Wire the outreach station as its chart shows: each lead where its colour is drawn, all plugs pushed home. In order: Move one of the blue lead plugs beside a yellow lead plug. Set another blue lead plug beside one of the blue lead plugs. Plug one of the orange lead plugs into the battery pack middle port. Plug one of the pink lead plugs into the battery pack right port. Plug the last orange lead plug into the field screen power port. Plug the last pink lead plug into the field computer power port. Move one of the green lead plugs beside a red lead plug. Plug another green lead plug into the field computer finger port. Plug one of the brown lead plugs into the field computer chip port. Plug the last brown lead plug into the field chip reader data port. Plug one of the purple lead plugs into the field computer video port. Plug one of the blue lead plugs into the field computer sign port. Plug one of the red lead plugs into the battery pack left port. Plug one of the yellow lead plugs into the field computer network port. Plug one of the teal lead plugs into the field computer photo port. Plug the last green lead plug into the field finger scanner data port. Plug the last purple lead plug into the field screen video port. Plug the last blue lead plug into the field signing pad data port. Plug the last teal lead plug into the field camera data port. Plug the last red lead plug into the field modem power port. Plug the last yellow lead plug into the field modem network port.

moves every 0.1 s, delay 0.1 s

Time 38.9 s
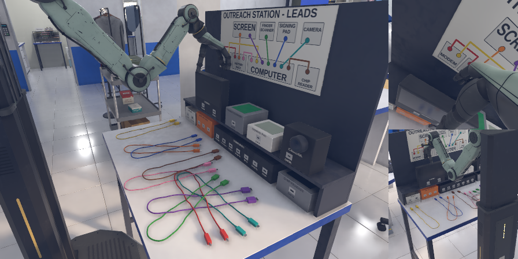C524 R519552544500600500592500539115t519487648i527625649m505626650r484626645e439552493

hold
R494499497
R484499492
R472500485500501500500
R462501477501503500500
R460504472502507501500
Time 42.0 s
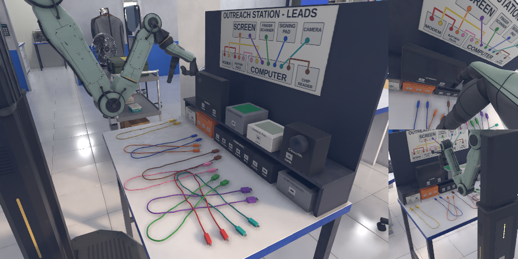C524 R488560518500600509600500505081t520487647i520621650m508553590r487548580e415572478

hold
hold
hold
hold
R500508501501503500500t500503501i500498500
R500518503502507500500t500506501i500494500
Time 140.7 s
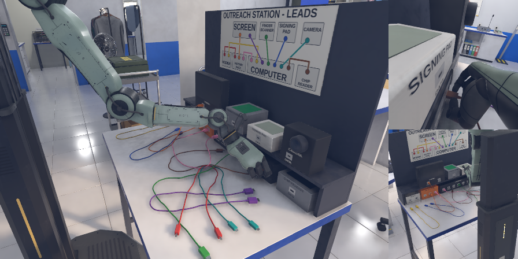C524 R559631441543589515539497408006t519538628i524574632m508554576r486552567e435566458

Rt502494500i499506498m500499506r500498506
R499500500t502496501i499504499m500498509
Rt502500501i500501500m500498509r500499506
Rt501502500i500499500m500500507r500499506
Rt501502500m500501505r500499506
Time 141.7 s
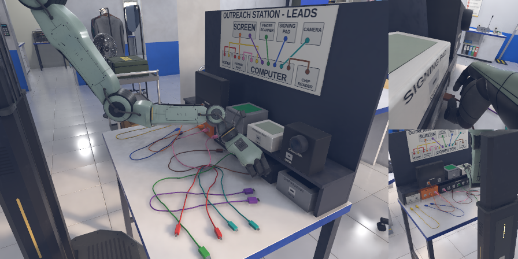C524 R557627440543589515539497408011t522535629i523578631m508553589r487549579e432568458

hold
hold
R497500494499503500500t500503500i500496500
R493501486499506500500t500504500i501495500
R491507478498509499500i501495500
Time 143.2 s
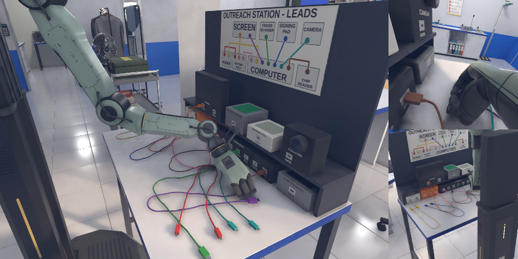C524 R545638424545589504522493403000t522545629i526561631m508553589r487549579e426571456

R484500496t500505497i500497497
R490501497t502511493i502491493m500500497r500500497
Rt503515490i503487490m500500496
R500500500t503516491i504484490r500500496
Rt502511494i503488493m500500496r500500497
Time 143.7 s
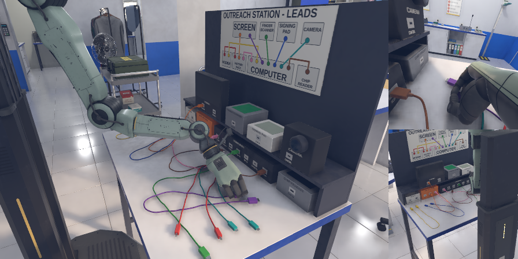C524 R539638423546589504522493403000t522548628i525561629m508553586r487549577e418574455

R501498500t501509495i502490495r500500497
R500490500t501504497i501497497m500500499r500500499
R499483502t501493499i499509500m500500503r500500503
R496483509501500500500t501486502i498518501m500500503r500500506
R492486517t500486501i497517501m500500503
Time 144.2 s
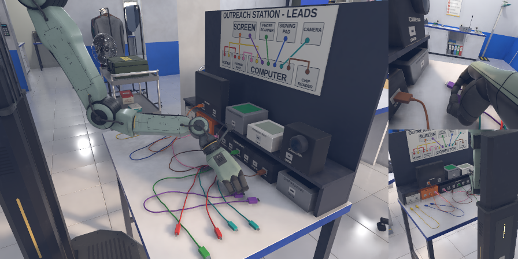C524 R539633423546589504522493403000t523545627i525565629m508553585r487549576e417574456

R486490528501499500500m500500503r500500503
R481492538m500500503
R477494544501499501500i500501500
R477495545502499501500
R478498545
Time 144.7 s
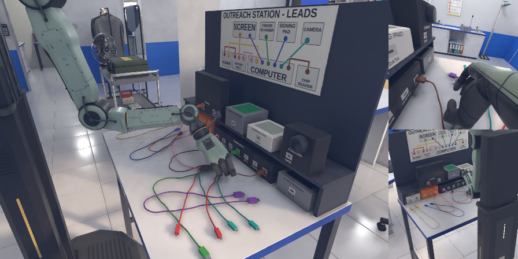C524 R529628443545589506523495403014t522533629i523580630m508553589r487549580e408577459

R478500546502498501500
R478501547
R481502548
R486504549502499501500
R493505550502498501500
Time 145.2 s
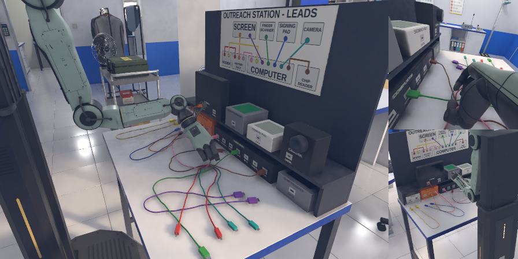C524 R517628469545589508525496403014t522533629i523580630m508553589r487549580e400578463

R500506550502498501500
R504507548502499501500
R506506538502499501500
R506504526
R503502513
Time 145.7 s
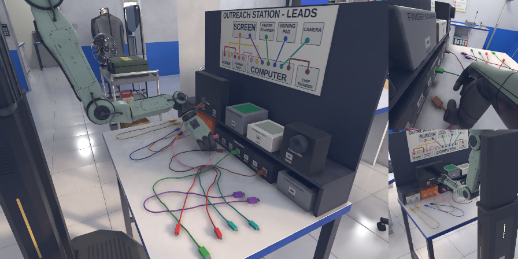C524 R518631493544589511527499404014t522533629i523580630m508553589r487549580e407576470

hold
hold
hold
R507503503
R513508506
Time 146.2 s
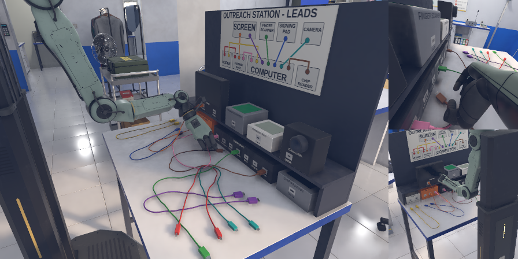C524 R519632495543589512527500404014t522533629i523580630m508553589r487549580e409575472

R515514507
R513517506
R508516503
R502513501
R500507500501500499500
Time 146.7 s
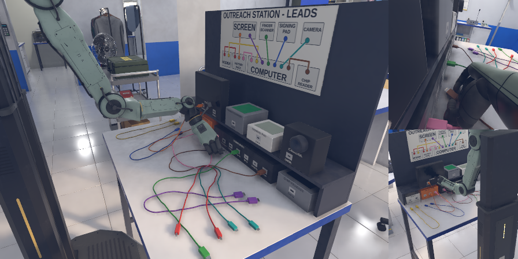C524 R525640498543589512527500404014t522533629i523580630m508553589r487549580e416573476

hold
Rt500500501
hold
Rt500501501i500499501
Rt499505500i500496500
R500501499i500495500
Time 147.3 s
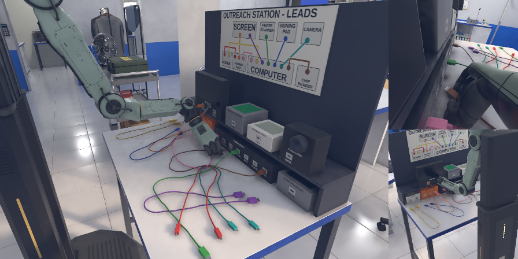C524 R525640498544589513527500404014t523533628i523579630m508553589r487549580e416573476

Ri500495500
Rt500502500i501495500
Rt500497500i500499500
R499500500t501506497i502492496m500500499r500500498
R497491499500499500500t502516493i503484491m500500496r500500496
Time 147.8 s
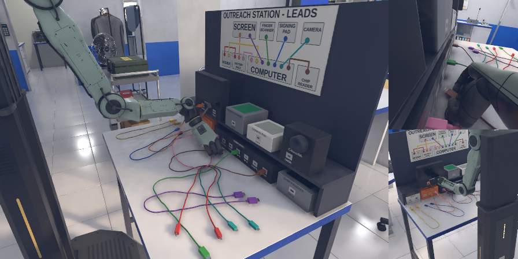C524 R525640498544589513527500404008t522537628i524574631m508553589r487549580e416573476

R495481497500497500500t502520491i503482490
R492476489500492500500t501515494i502486493m500500496r500500496
R491474481500488500500i502486493m500500496r500500497
R498478469500489500500t502516493i502484492m500500496r500500497
R509484459500492500500t503519491i504482490m500500496r500501497
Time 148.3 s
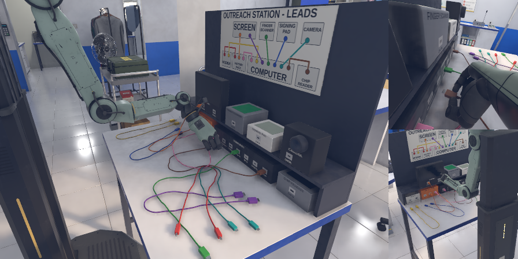C524 R522630494542589517537500407004t522539628i524571630m508553584r487549574e407576470

R518492455500495500500t503521489i503480488m500500496r500501497
R522497455t504520489r500501497
R524498456m500500497r500501497
R524498457t504522488i505479486m500501497r500501497
R523499456i504479486r500501498
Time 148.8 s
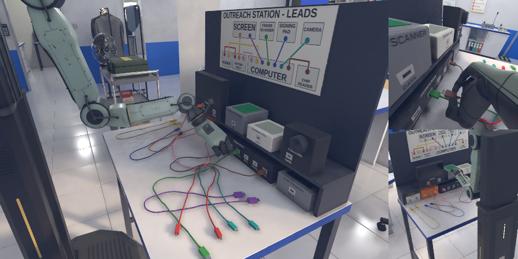C524 R531626470540589521545501411004t521539628i524571631m508553578r487550570e407577463

R524499456r500501499
R524499456
R524499456
R523499456
R523499456
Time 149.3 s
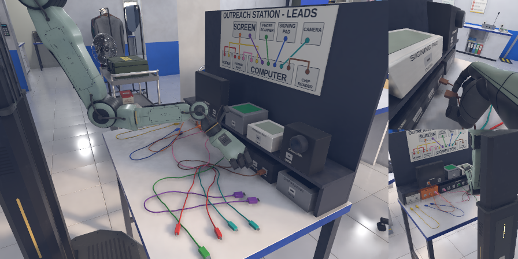C524 R544625445540589521545501411004t521540628i525571631m508554576r486551568e418574458

R524500455
R523501455499501499500
R521504454
R518508454498502499500
R517510461498503499500
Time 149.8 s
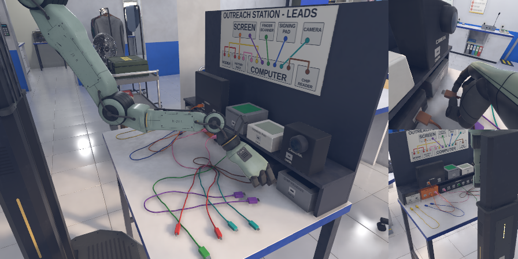C524 R557626420541589521545500411004t521540628i525571631m508554576r486551568e432567449

R516511473498502499500
R518509488
R518507500
R511504504
R503501503
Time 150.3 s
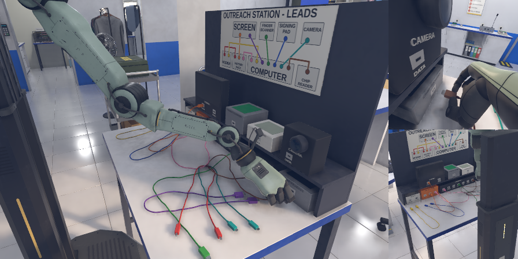C524 R567631407542589518543498410004t521540628i525571631m508554576r486551568e446558443

Rt502520489i503480487
Rt502516492i503484490m500500499r500501499
Rt501511495i501487493m500501498r500501498
Rt502508496i498491494
Ri494492495m500500499
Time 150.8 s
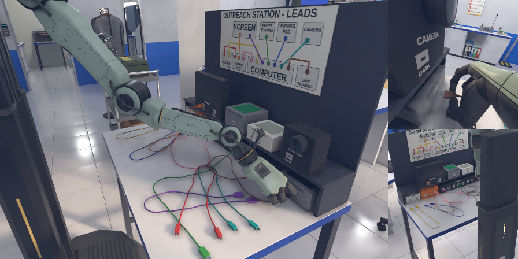C524 R567631407542589517543497410003t520540628i532570630m508554575r486552567e447557443

R500500500m500499501r500500501
hold
R500499500
Re497510501
Re495518502
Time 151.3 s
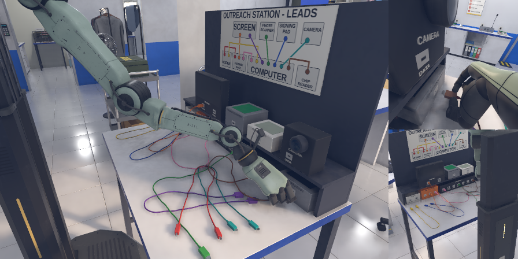C524 R567631408542589517543497410004t521539628i525571630m508554575r486552567e447557443

Re494521502
Re495520501
Re496519501
Re497516501
R500500500
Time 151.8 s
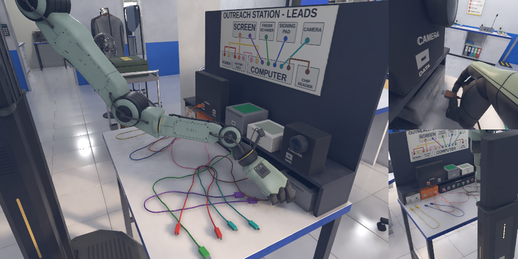C524 R567632408542589517543497410004t521539627i525571630m508554575r486552567e444568444

R500501500e499505500
hold
hold
hold
hold
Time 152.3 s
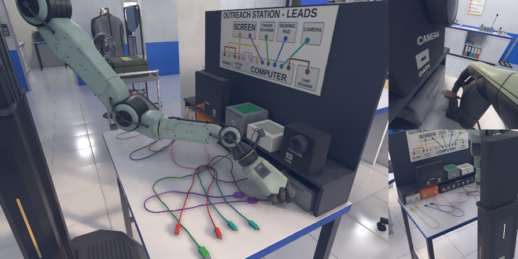C524 R567632408542589517543497410004t521539628i525571630m508554575r486552567e444571444

R504499501499499500500
R507498503499498500500
R508499504
R508500504
R506500503
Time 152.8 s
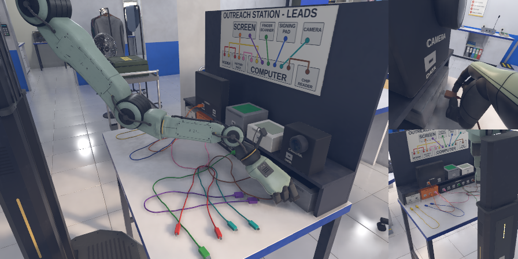C524 R570631409542589517544497410004t521539628i525571630m508554575r486552567e446569444

R504499502
R503499502
R503499502
Rt502511495i502488493m500500501r500499500
Rt502514494i502486492
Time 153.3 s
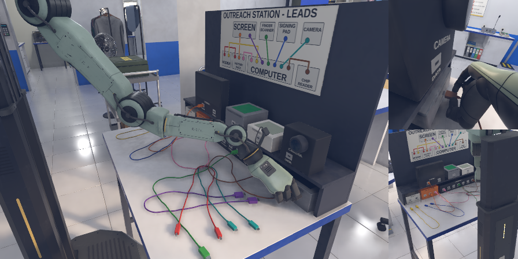C524 R572631409542589517544497410004t520539627i524571630m508554575r486552567e449567444

Rt503516493i503483490
Rt503518492i504481489
Rt504520490i504480487
Ri501479486
Rt505520489
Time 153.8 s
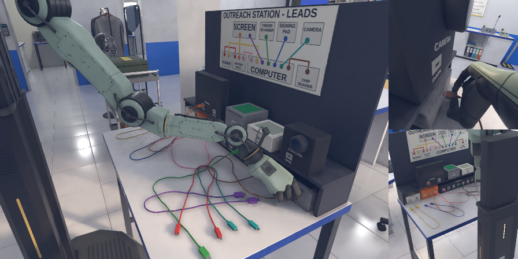C524 R572631409542589517544497410003t519540627i525572631m508554576r486552567e449567444

hold
hold
hold
hold
hold
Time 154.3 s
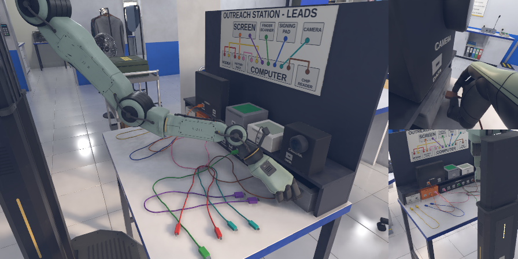C524 R572631409542589517544497410003t519541627i524571631m508554576r486552567e449567444

hold
R498500500
R495500499
R496500499
R499498500t504516493i504482489m500500499
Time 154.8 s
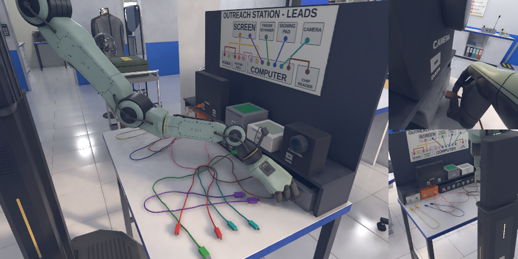C524 R571631409542589517544497410003t519541627i524571630m508554576r486552567e448568444

R501499501t503512495i503485492m500501498r500501499
R503500502t503508497i502489494
R503500502t502507497i502490494
R502499501m500500501
Rt503510496i503488493r500500501
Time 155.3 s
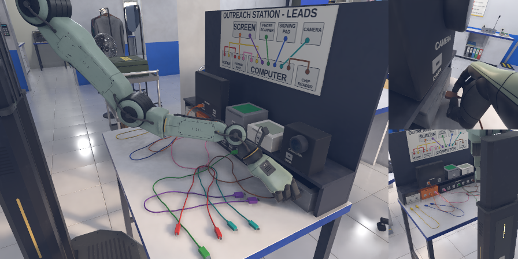C524 R572631410542589517544497410004t519540627i524571630m508555574r486552566e448567444

Rt503513495i503486492m500499501
R501500501t504515494i503484491r500499501
Rt504517492i503482489
Rt504520491i503480488
Rt504521490i503479487
